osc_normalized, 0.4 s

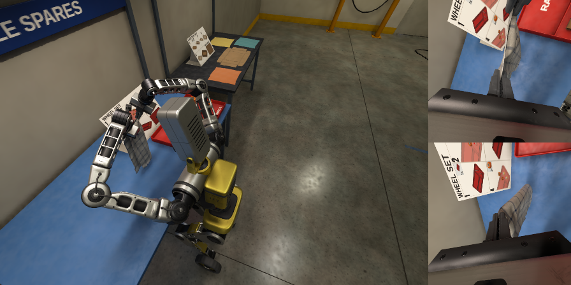R 442 -119 339, 50 14 -86, -84 -17 -52, 2. L 419 6 327, 44 -27 -86, -90 -18 -40, 3. Base. Camera -219 475 1005, 25 -63 -74, -93 -37 0

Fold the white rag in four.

[0.017, -0.040, 0.090, -0.017, -0.015, -0.043, 1.00, 0.031, -0.042, 0.087, -0.022, -0.026, -0.038, 1.00, 0.000, 0.000, 0.000]
